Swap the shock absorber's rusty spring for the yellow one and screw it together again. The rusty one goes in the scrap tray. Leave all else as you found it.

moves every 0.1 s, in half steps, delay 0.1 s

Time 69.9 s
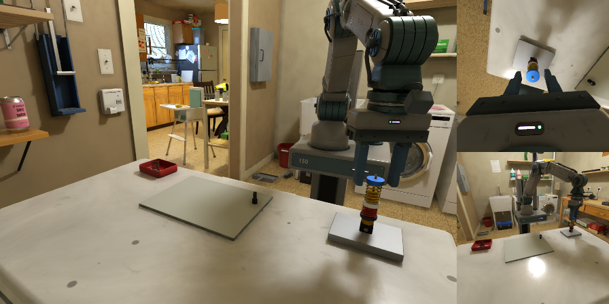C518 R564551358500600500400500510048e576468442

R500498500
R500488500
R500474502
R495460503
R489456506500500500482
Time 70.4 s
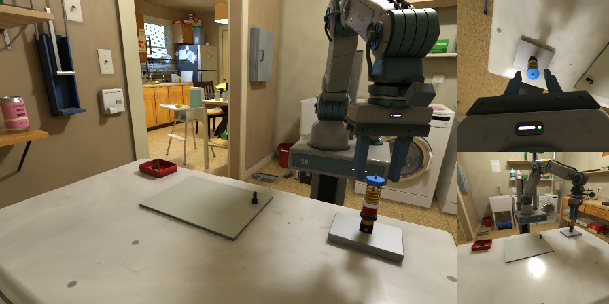C518 R564547358500600500400500509048e577467442

R467464519
R444476536
R424496549
R415512552
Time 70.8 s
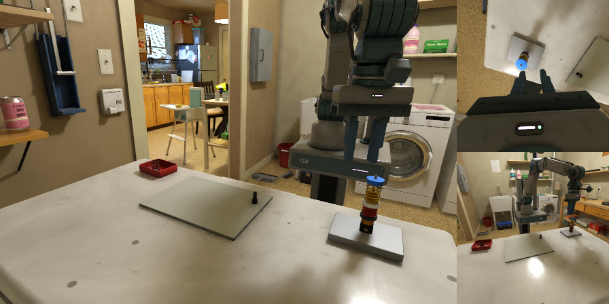C518 R556541363500600500400500509030e575464446

R413526553e459492530
R413536555
R410542557
R413544555
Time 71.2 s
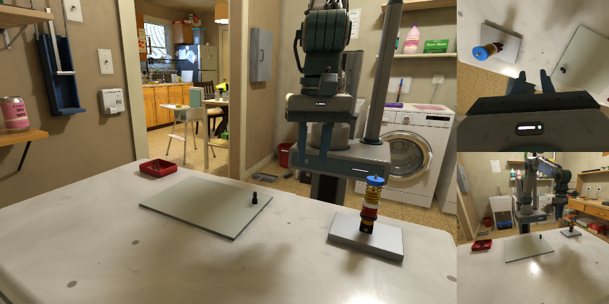C518 R538547374500600500400500509030e567462453

R415546554
R417552552
R429558544
R444560534
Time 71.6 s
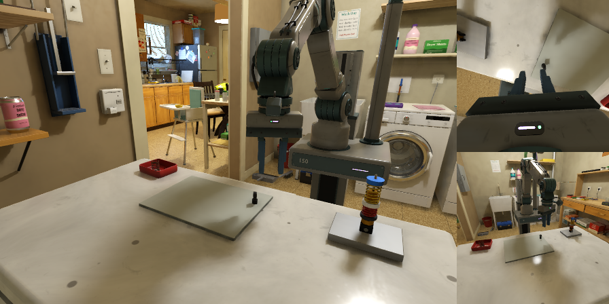C518 R520557384500600500400500510030e559464456

R469552519
R486536510
R498518502
R500506500
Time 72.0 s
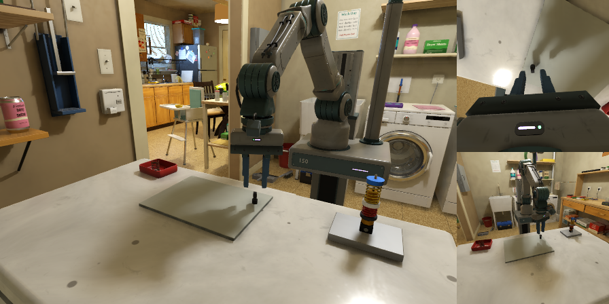C518 R514566388500600500400500510030e554467456

hold
hold
R500504500500504500500
R500512500500508500500
R500524500500510500500
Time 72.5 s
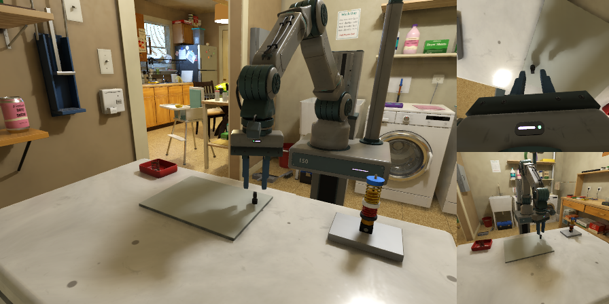C518 R514567388500600500401500510030e554468456

R502530500
R502528500500504500500
R500520500
hold
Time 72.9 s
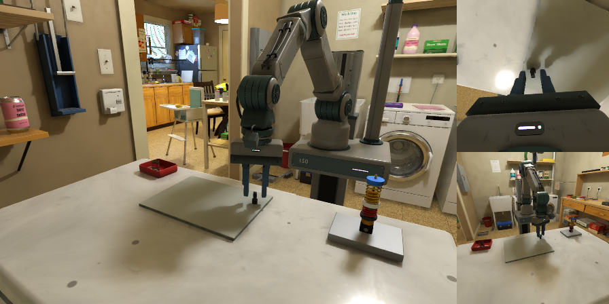C518 R514572388500600500401500515030e553469454

R500502500
R500500500500500500470
hold
hold
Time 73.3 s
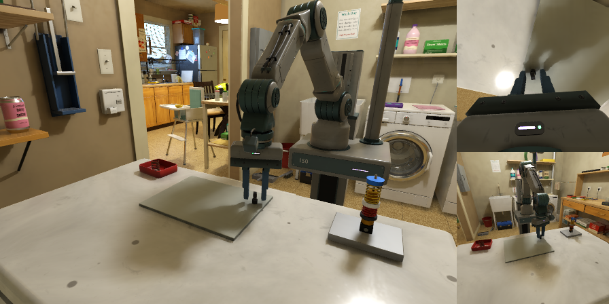C518 R514574388500600500401500516016e553470453

hold
hold
hold
R500488500
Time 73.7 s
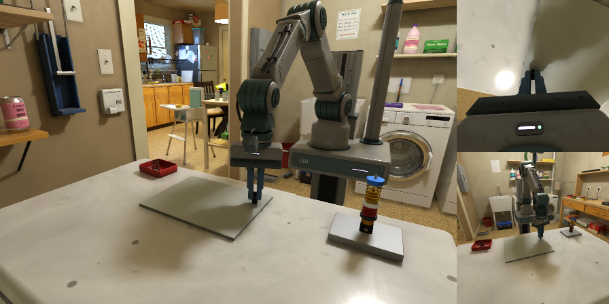C518 R514574388500600500401500516008e553470453

R500474500
R502452498500498500500
R507436497500492500500
R523426485500474500500
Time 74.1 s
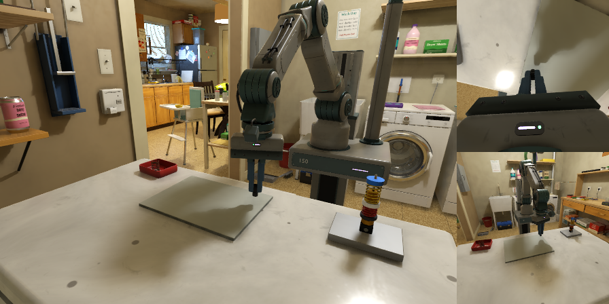C518 R514567388500600500401500515008e554468455

R540426474500454500500
R558434462502434500500
R567444458502422500500
R574452455500416500500
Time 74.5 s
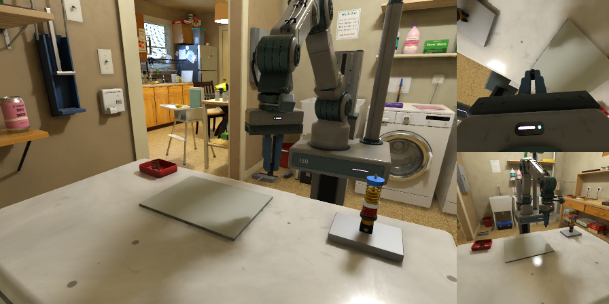C518 R524552382500600500402500478008e558463457

R574454455500414500500
R576456453500414498500
R574460453500414498500
R574466453500416500500
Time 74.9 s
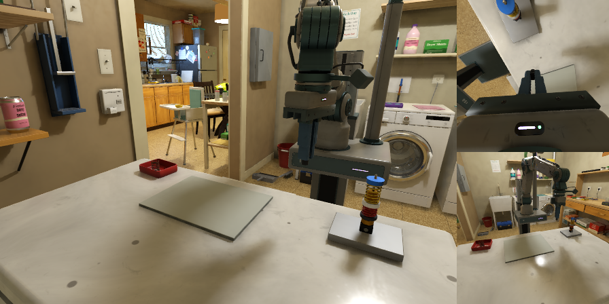C518 R539543373500600500433500426008e562463456

R574468455500416500500
R574478455500416500500
R572490454500416500500
R563504459500426500500
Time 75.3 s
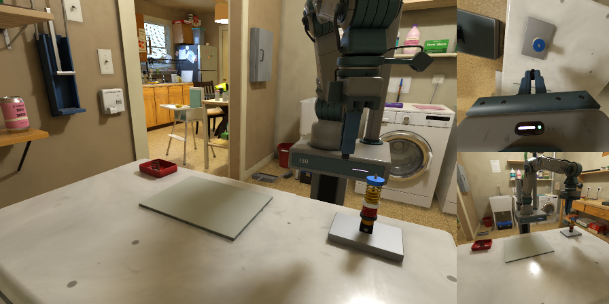C518 R555537364500600500488500401008e564465451

R554512468500440500500
R531518481500464500500
R516518490498482500500
R502512498
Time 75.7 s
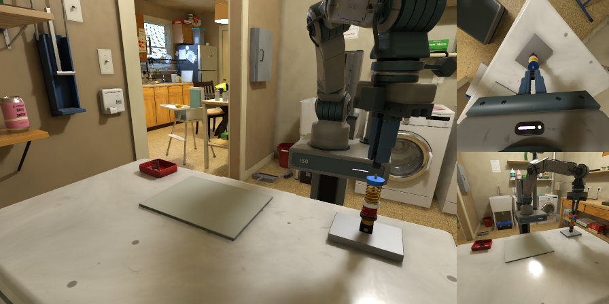C518 R564540358499600500524500403008e566469445

hold
hold
R500500500
hold
R500504500
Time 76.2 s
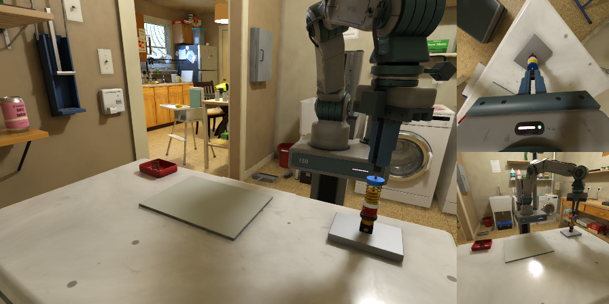C518 R564541358500600499526499403008e565469445

R502506502
R502508502
R500508500
R500508500
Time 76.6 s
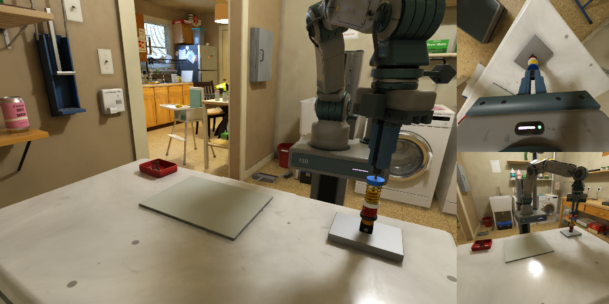C518 R564542358500600499526500403008e565469445

R500510500
R500508500
R500508500
hold
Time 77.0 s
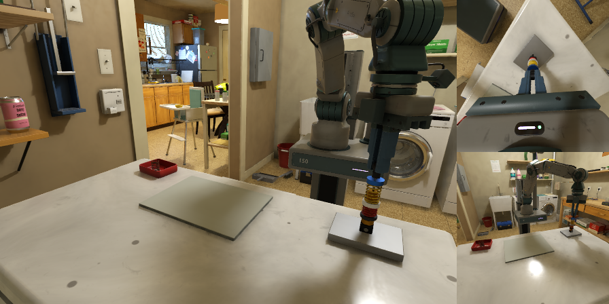C518 R564544358500600500525500403008e565469445

hold
R500504500502520500500
R500502500500558498500
R500502500500588500500
R500502500500598500500
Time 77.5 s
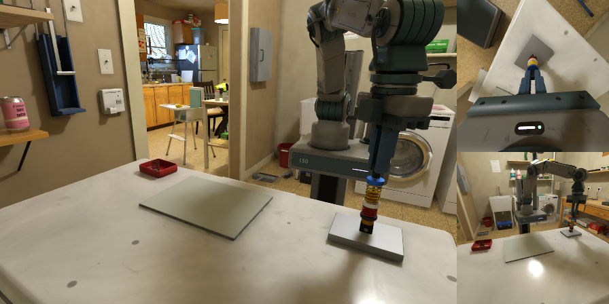C518 R564544358500600500508500400008e566469445

R500502500500600500500
R500502500500600500500
R500502502500598500500
R500502502500598500500
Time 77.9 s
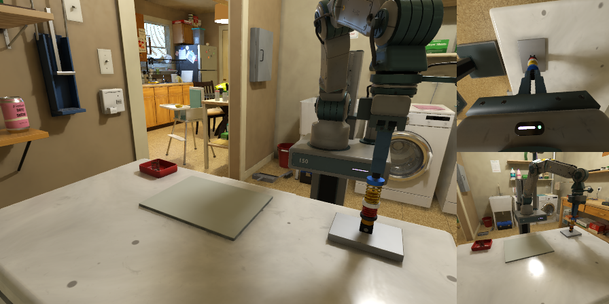C518 R564544358500600500441500419008e571467444

R502502502500600500500
R502500502500600500500
R502500502500598500500
R502500502500598500500
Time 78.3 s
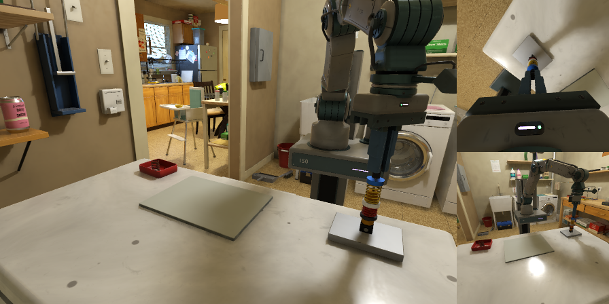C518 R564544358500600500403500477008e576466443

R502502502500598500500
R502502502500598500500
R500502502500598500500
R500500500500600500500
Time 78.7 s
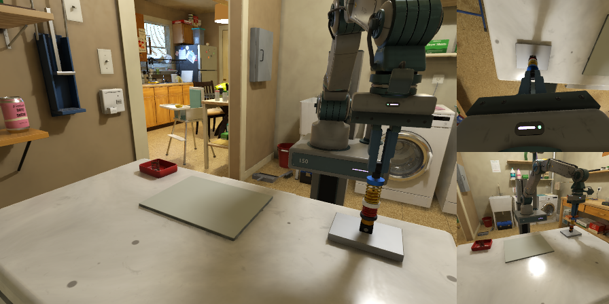C518 R564544358500600500411500545008e580465442

R502502502500600500500
R502502502500598500500
R502500502500598500500
R502502500500598500500
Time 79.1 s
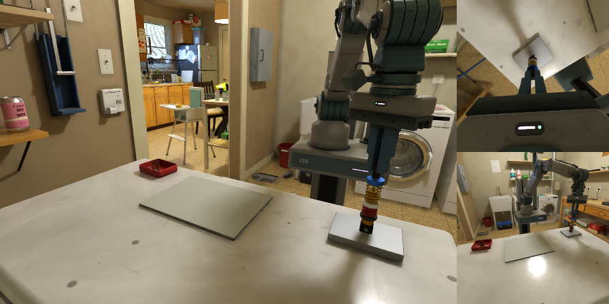C518 R564544358500600500462500593008e584465441

R502502500500598500500
R502500502500598500500
R502500502500600500500
R502502502500600500500
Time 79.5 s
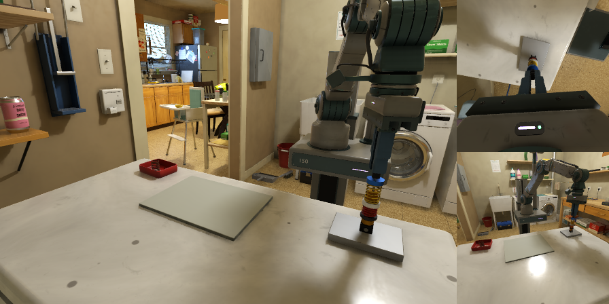C518 R564544358500600500531500595008e589466440

R502502500500598500500
R502502500500598500500
R502502500500598500500
R500502500500598500500
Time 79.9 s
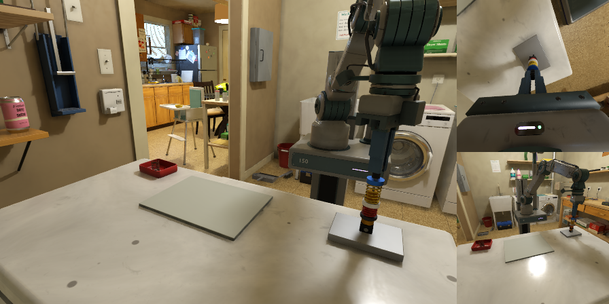C518 R564544358500600500586500552008e593466439

R500502500500594500500
R500502500500564500500
hold
R500502500500504500500
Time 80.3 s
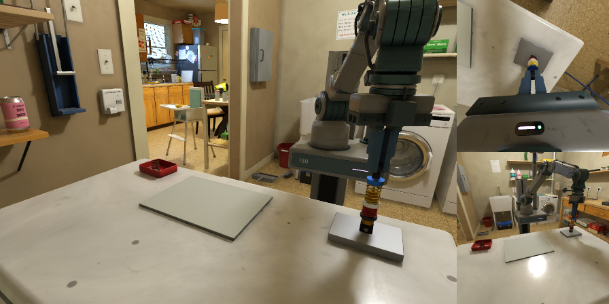C518 R564544358500600500600500493008e597467438

hold
R500502500500500500518
hold
hold
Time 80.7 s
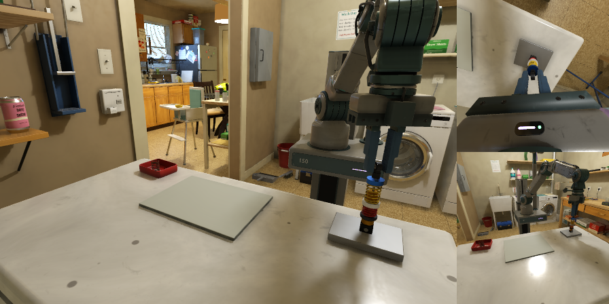C518 R564544358500600500600500490026e597467438

hold
R500498502500494500500
R500498500500458500500
R500500500500414500500
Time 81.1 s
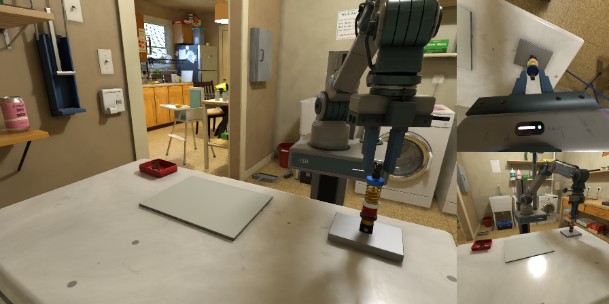C518 R565544358500600500600500494026e597467438

R500500500500388500500
R500500502500384500500
R500498500500384500500
R498500500500382500500
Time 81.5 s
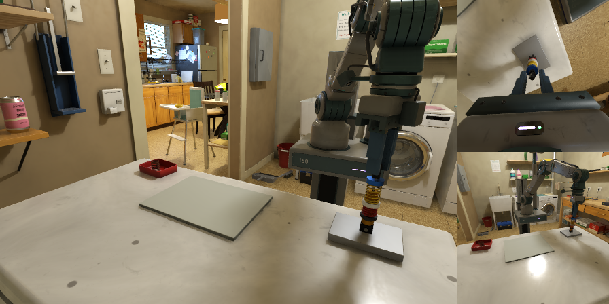C518 R565544358500600500575500566026e593466439

R500500500500382500500
R500500500500384500500
R500498500500384500500
R500500500502382500500
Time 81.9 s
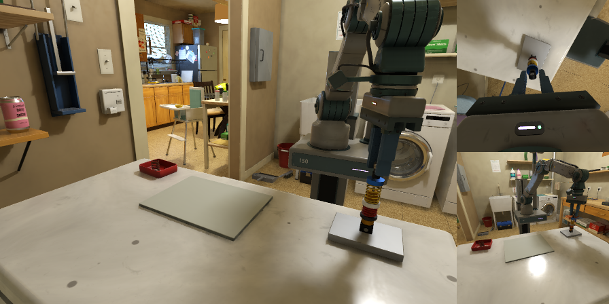C518 R565544358500600500501500600026e588465441

R500500500502382500500
R500500500500384500500
R500500500500384498500
R500500502500382498500
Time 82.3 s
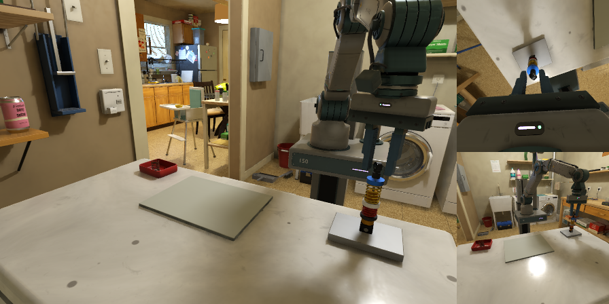C518 R564544358500600500427500568026e583465442

R500500500500382500500
R500500500500384500500
R500500500500384500500
R498500500500384500500
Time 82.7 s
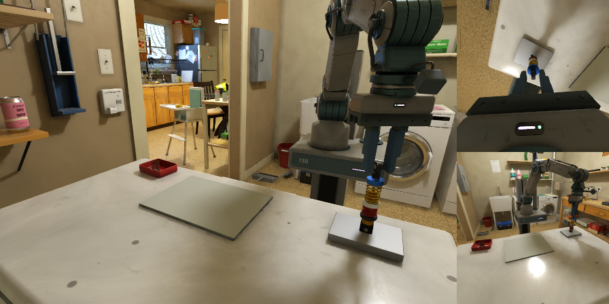C518 R565544358500600500400500491026e578466443

R500500502500382500500
R500500502500382500500
R500500500502384500500
R500500500502384500500
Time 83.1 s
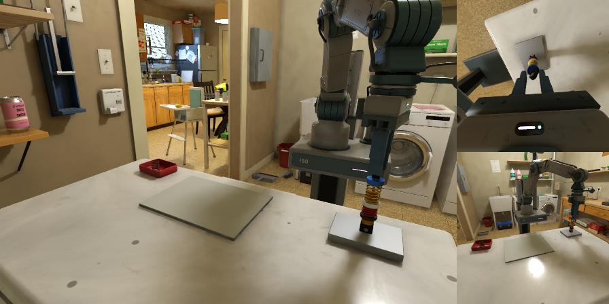C518 R564544358500600500440500420026e572467444

R500500500500382500500
R500500500500382500500
R500500500500384500500
R500500500500384500500
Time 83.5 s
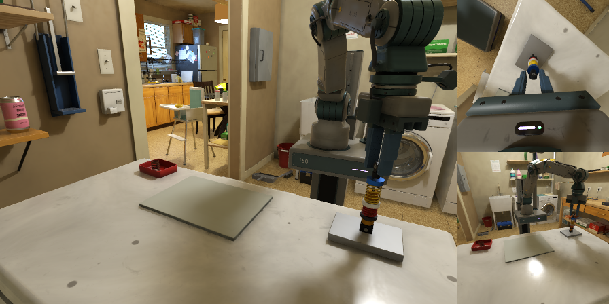C518 R564544358500600500520500402026e567469444

R500498500500384500500
R500500500500382498500
R500500500500382498500e465520503
R500500500500388500500
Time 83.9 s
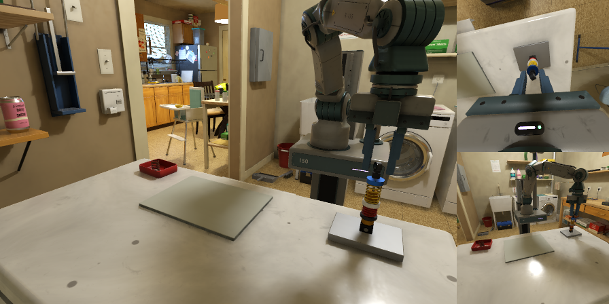C518 R564544358500600500586500449026e562471445

R500500500500426500500
R502500500500470500500
hold
R500500502500500500500
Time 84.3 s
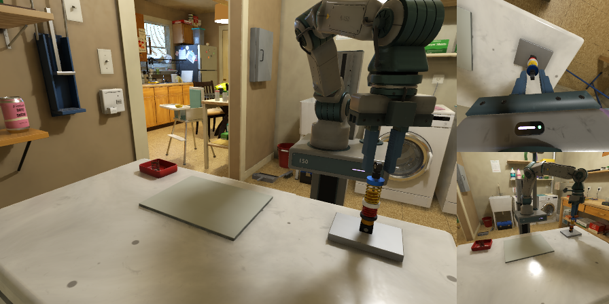C518 R564544358500600500600500491026e558474445

R500500500500500500474
hold
hold
hold
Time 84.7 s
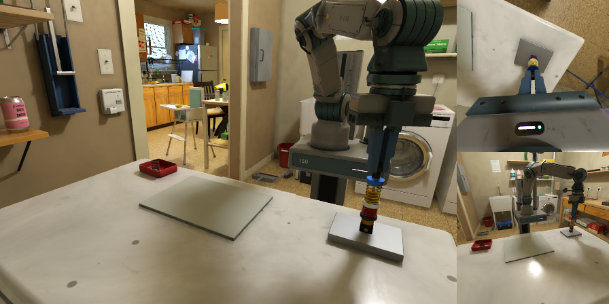C518 R564544358500600500600500491008e558473445

R500500500500506500500
R500500500500542500500
R500500500500586500500
R500502500500610500500
R500502500500616500500
